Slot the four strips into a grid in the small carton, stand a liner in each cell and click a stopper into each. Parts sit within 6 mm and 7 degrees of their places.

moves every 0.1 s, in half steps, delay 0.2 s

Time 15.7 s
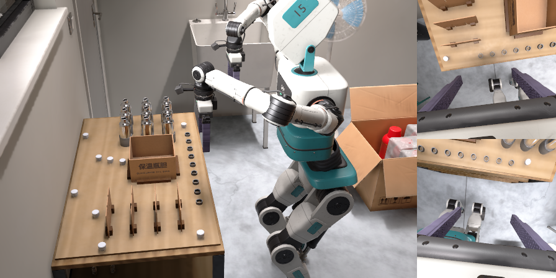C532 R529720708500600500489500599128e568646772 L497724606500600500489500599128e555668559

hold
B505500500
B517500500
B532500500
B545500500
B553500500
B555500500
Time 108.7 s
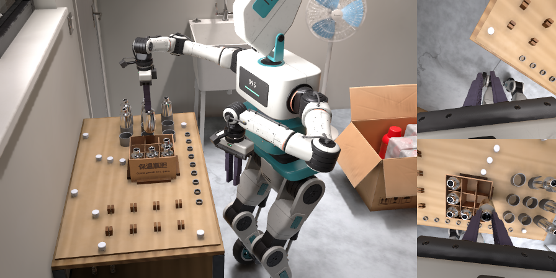C532 R440726672501600500488500599027e465680736 L522742568500600500426500567020e583687526

R510502452
R505502477
hold
hold
hold
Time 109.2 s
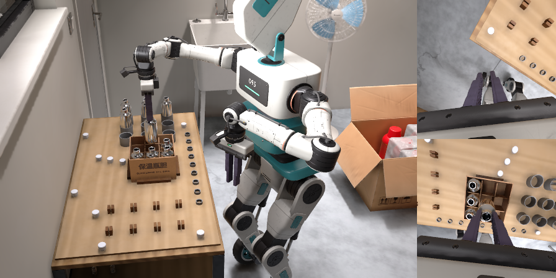C532 R443727658500600500488500599027e462679727 L522743568500600500426500567020e583687526

R500516500
R500532500
R498542502
R500544500
R500542500
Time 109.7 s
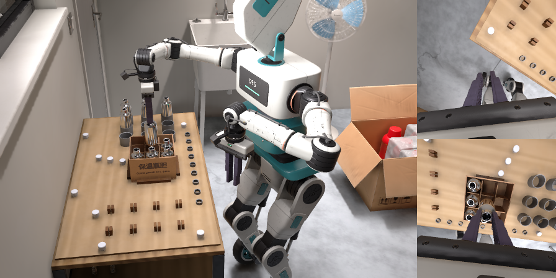C532 R442732658500600500488500599027e462682728 L522742568500600500426500567020e583687526

R500534500
R500518500
hold
hold
R500514500
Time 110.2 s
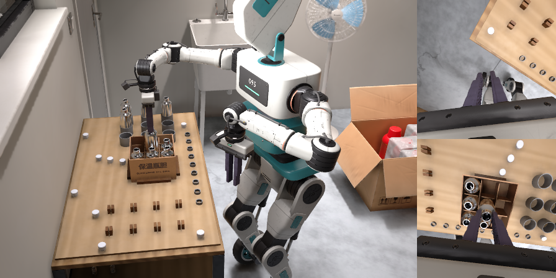C532 R442740658500600500488500599027e462685729 L522742568500600500426500567020e583687526

R500532500
R500548502
R500554502
R500548500
R500536500
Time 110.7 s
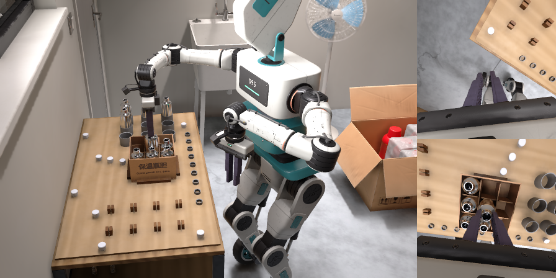C532 R442748658500600500488500599027e462689730 L522742568500600500426500567020e583687526

R500526500
R500520500
R500510500e500496502
hold
hold
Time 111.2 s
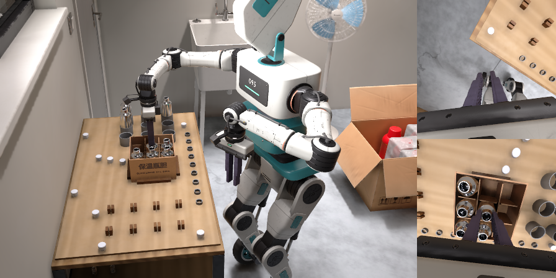C532 R442757658500600500488500599027e463692730 L522742568500600500426500567020e583687526

R500500500500500500519
hold
hold
hold
hold
hold
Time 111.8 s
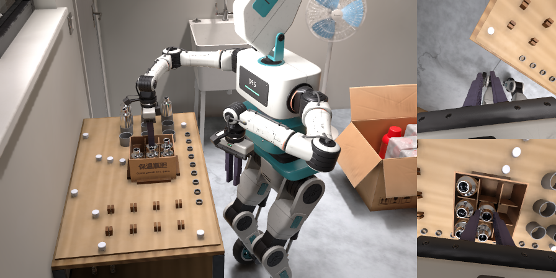C532 R442757658500600500488500599046e463691730 L522742568500600500426500567020e583687526

R500496500
R500480498
R500462500
R495450511
R485448528
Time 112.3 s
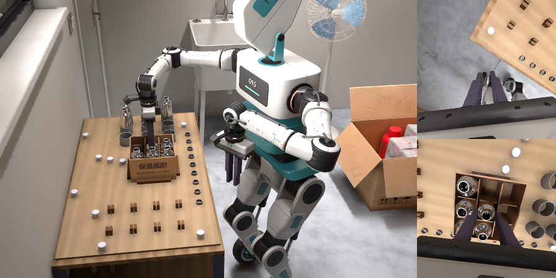C532 R442754658500600500488500599046e463690730 L522742568500600500426500567020e583687526

R472466552
R461488574
R455500586
R453502591
R451502591e520498550
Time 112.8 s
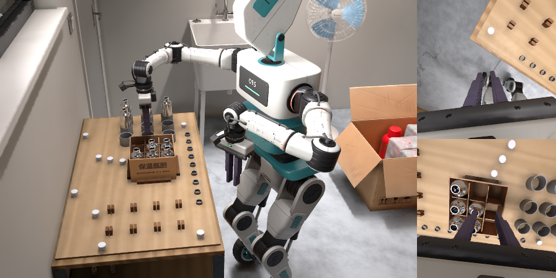C532 R436745671500600500488500599046e466688741 L522742568500600500426500567020e583687526

R451502591e522496544
R451504591e521498540
R451504591e520500534
R451502591e517500526
R451502591e515500520
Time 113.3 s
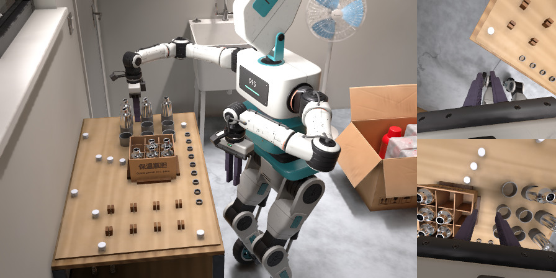C532 R422746696501600500488501599046e472687753 L522742568500600500426500567020e583686526

R451502591e512500517
R453502589e509496509
R455506586
R456514580
R467532561
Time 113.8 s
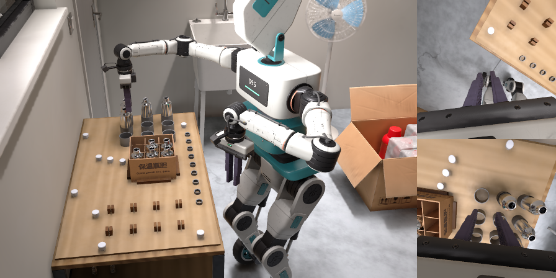C532 R409746721501600499488501599046e475687756 L522742568500600500426500567020e583687526

R481548537
R490548517
R497538504
R500520500
hold
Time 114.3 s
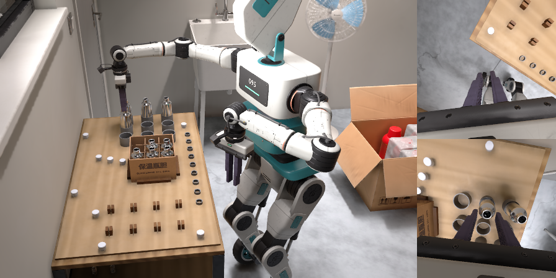C532 R403756733501600500488500599046e474690755 L522742568500600500426500567020e583687526

R500500500
hold
R500500500500500500478
hold
hold
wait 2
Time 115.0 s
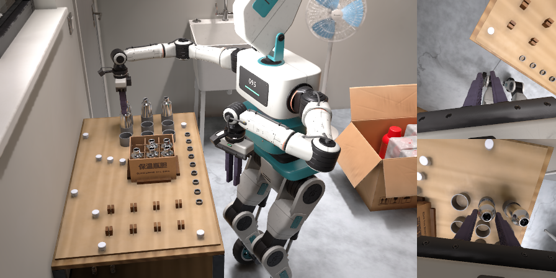C532 R403758733500600500488500599046e474691756 L522742568500600500426500567020e583687526

hold
R500498500
R500482500500500500496
R500462498
R500442498
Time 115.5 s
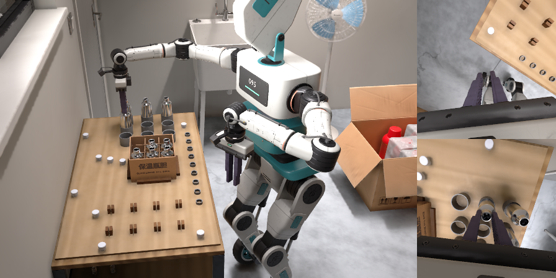C532 R403755733500600500488500599027e474690756 L522742569500600500426500567020e583687526

R499430496
R504426485
R510430468e495474491
R517440445e495476489
R525450424e490484483
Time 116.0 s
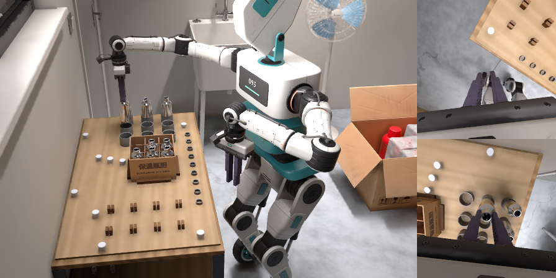C532 R404739729500600500488500599027e473685754 L522742568500600500426500567020e583686526

R528456416e489486479
R527458414
R529466412
R531474407
R530484405
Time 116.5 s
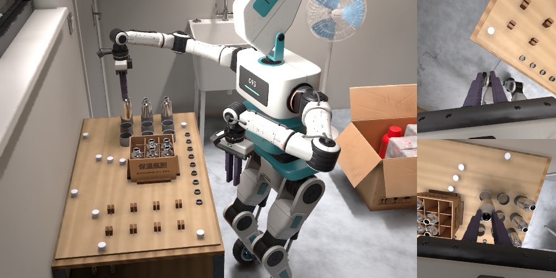C532 R411727707500600500488500599027e470681748 L522742568500600500426500567020e583686526

R530494405
R530502405e482494456
R528506406e484492454
R528506406
R530504405
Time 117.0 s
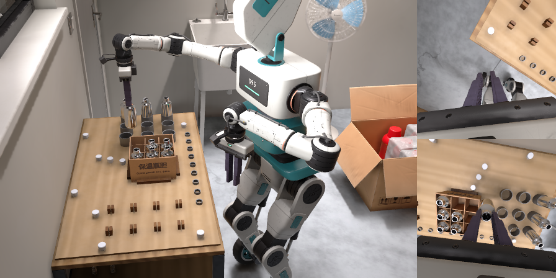C532 R419725681500600500488500599027e465679736 L522742568500600500426500567020e583687526

R529506412
R526506420
R518504439
R511502460
R506500483
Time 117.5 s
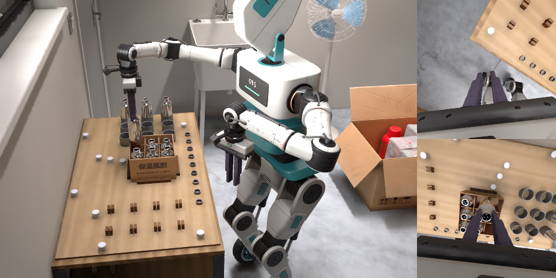C532 R426727658500600500488500599027e461679721 L522742568500600500426500567020e583687526

R501500496
hold
hold
R500516500
R502532500
R500544500
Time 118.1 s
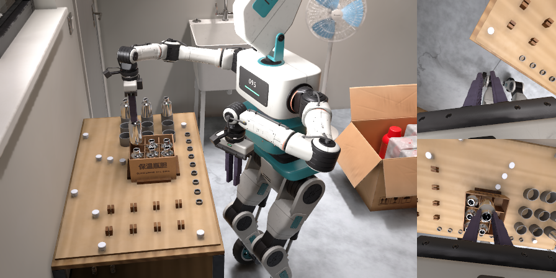C532 R427728656500600500488500599027e461680720 L522742568500600500426500567020e583687526

R500546500e499514506
R500542500
R502532500
R502518502
R500504500
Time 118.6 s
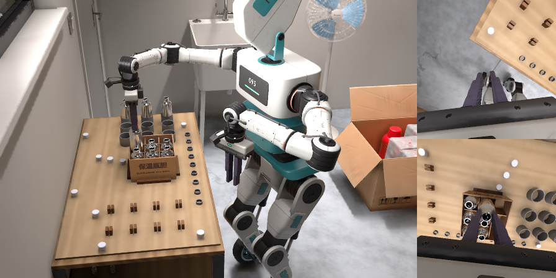C532 R427739656500600500488500599027e461684722 L522743568500600500426500567020e583686526

hold
R500500500
R500502500
R500516500
R500530500
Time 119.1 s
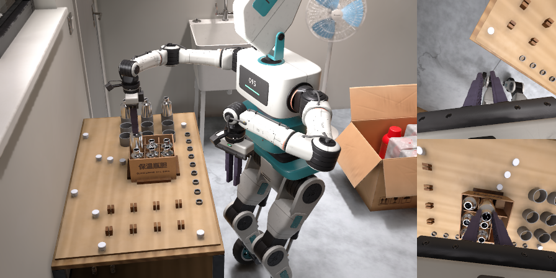C532 R427740656500600500488500599027e461685722 L522742568500600500426500567020e583686526

R500546502
R500554500
R500548500
R500536500
R500526500
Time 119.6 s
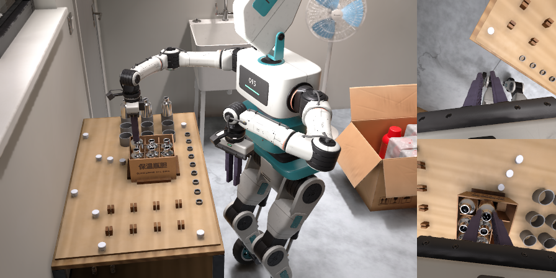C532 R427752656500600500488500599027e461690723 L522742568500600500426500567020e583686526

R500520500
hold
hold
R500500500
hold
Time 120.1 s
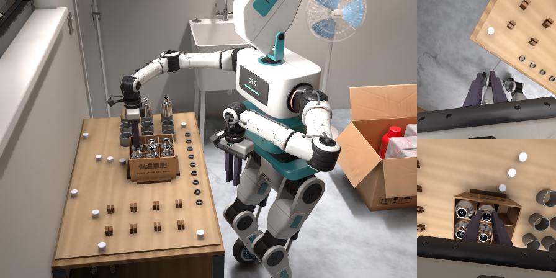C532 R427757656500600500488500599027e461692723 L522742568500600500426500567020e583686526

R500500500500500500519
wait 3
R500496500
R500480500
R500462502
R504450512e499470510
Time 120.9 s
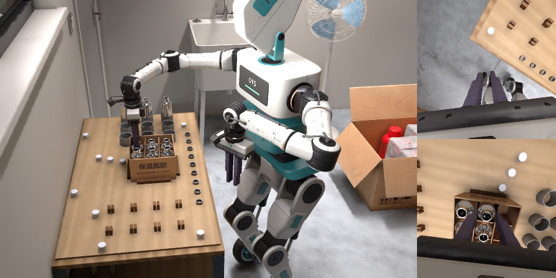C532 R427756656500600500488500599046e461692723 L522742568500600500426500567020e583686526

R506448530e504472528
R512464559e511486553
R517486583
R520500596
R523502600
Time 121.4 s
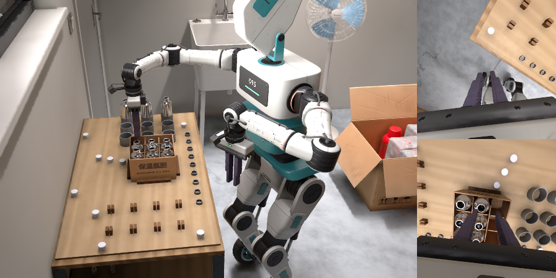C532 R430745668500600500488500599046e464687734 L522742568500600500426500567020e583687526

R523502602
R521502602
R521502602
R521502600
R521502600
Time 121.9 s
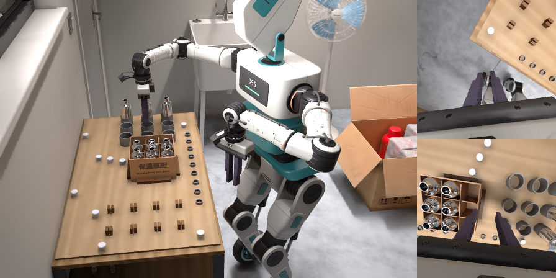C532 R435745693500600499488501599046e476688759 L522742568500600500426500567020e583687526

R521502602
R521502602
R521502600
R521502602
R521502602
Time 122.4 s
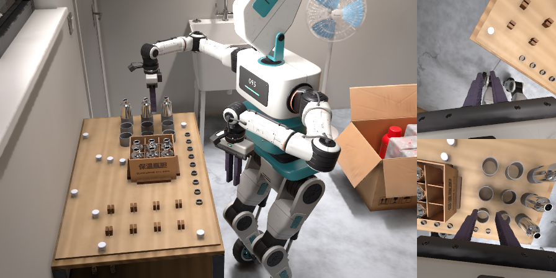C532 R441746721500600499488501599046e495687776 L522742568500600500426500567020e583687526

R521502602
R521504600e566500530
R521506598e562504524
R520512590e555500517
R515530567e538498511
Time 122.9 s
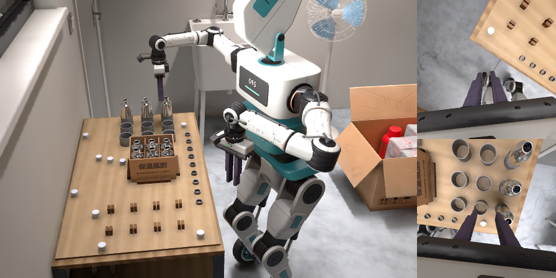C532 R448747751500600499488501599046e515686785 L522742568500600500426500567020e583687526

R510548543
R503548520
R501538506
R500520500
R500506500
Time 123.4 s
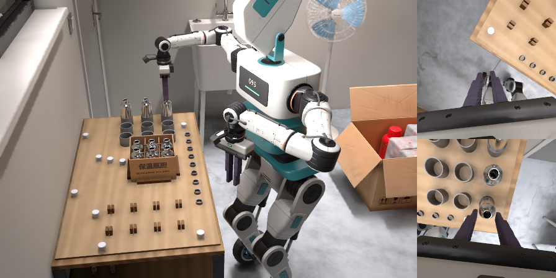C532 R450757762501600500488500599046e521686787 L522742568500600500426500567020e583687526

hold
hold
R500500500500500500478
hold
hold
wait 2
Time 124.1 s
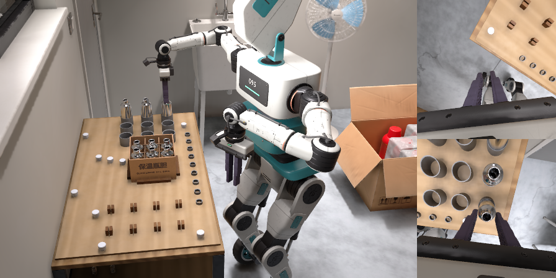C532 R450758762500600500488500599027e521686787 L522742568500600500426500567020e583687526

hold
R500488500500500500496
R500470500
R500448498
R500432498
R500428488
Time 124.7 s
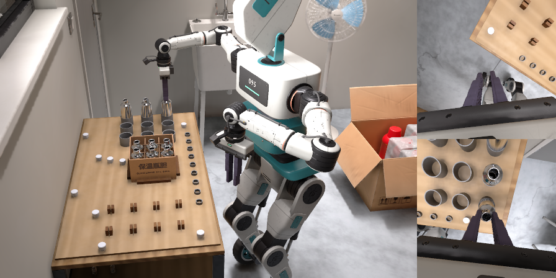C532 R450754762500600500488500599027e521686787 L522742568500600500426500567020e583687526

R502434469
R503446443
R505460417
R508468404
R507472400
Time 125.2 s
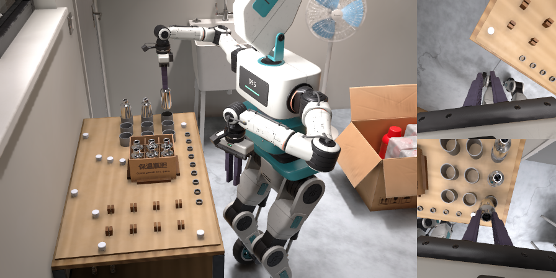C532 R451736750500600500488500599027e515685785 L522742568500600500426500567020e583687526

R507472398
R507472398
R507472398
R507474398
R507480398e431492446
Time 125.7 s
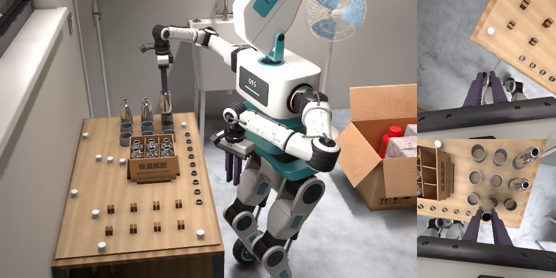C532 R453728722500600500488500599027e497686777 L522742568500600500426500567020e583687526

R507488396e432488442
R509496396e436488438
R509502396
R507506398
R506510404
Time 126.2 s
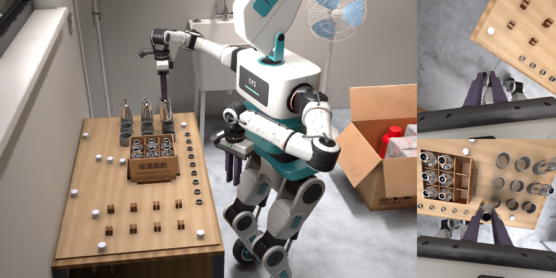C532 R455725697500600501488500599027e478683760 L522743568500600500426500567020e583687526

R506508421
R505506443e476488455
R502504466e491478479
Re497490492
hold
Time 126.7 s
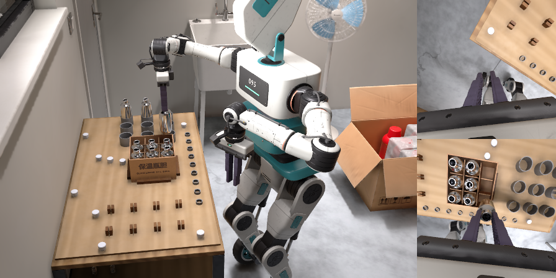C532 R456727676501600500488500599027e469681746 L522742568500600500426500567020e583687526

hold
hold
hold
R500516500
R500532500
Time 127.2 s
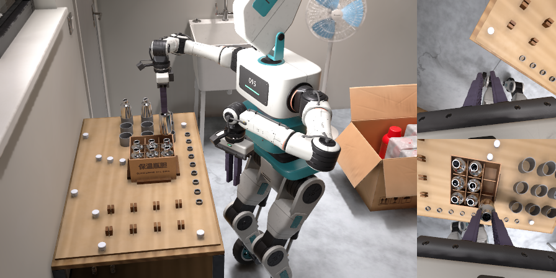C532 R456727675500600500488500599027e469681746 L522743568500600500426500567020e583686526

R500544500
R500546500
R500550500
R500554500
R500558500
